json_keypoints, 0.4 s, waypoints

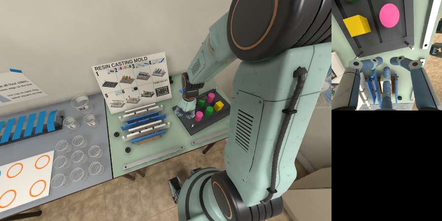R 356 -36 905, 0 0 -100, -82 57 0, 19, tips 0 -19 144, 15 9 144, -14 8 144. Base. Camera 38 187 1515, 51 -18 -84, -33 -94 0
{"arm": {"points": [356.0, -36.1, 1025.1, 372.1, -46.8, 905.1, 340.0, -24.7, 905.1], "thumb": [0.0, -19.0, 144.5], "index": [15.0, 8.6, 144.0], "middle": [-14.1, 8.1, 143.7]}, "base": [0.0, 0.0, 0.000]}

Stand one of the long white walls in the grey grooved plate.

{"arm": {"points": [351.5, 101.0, 1022.6, 374.3, 97.8, 902.5, 327.3, 105.3, 902.8], "thumb": [0.0, -22.5, 146.0], "index": [18.4, 10.5, 146.3], "middle": [-18.4, 10.7, 146.2]}, "base": [-0.1, 0.2, 0.000]}
